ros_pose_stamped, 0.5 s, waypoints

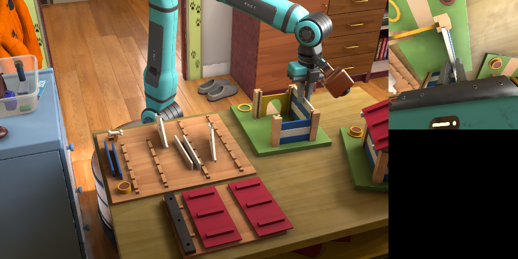R 604 245 121, 0 0 -100, 25 97 0, 13. Camera 1525 -630 839, -73 39 -56, 47 88 -1
pose: {position: {x: 0.6039, y: 0.2449, z: 0.1213}, orientation: {x: 0.126, y: 0.992, z: 0.000, w: 0.001}}
gripper: {position: 0.0129}

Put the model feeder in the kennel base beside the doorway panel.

pose: {position: {x: 0.6038, y: 0.2346, z: 0.1409}, orientation: {x: 0.136, y: 0.991, z: 0.000, w: 0.001}}
gripper: {position: 0.0169}
